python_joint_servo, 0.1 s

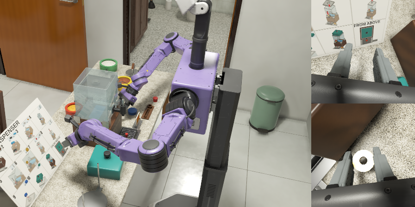R joints 76 59 74 128 28 45 30, 445 -83 57, 44 48 -76, 74 -67 0, 37. L joints 143 86 23 121 65 38 6, 532 315 157, 64 -30 -71, -42 -91 0, 40. Torso joints 818. Base. Camera -56 1389 1206, 16 -80 -57, -97 -23 5
right.servo_j([1.332, 1.024, 1.295, 2.230, 0.493, 0.793, 0.517])
right.gripper.move(0.037)
left.servo_j([2.498, 1.494, 0.408, 2.115, 1.132, 0.655, 0.113])
left.gripper.move(0.040)
torso.move(0.818)
base.move(0.000, 0.000, 0.000)

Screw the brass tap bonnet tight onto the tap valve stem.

right.servo_j([1.492, 1.112, 1.311, 2.333, 0.832, 0.806, 0.204])
right.gripper.move(0.027)
left.servo_j([2.497, 1.494, 0.408, 2.115, 1.132, 0.654, 0.114])
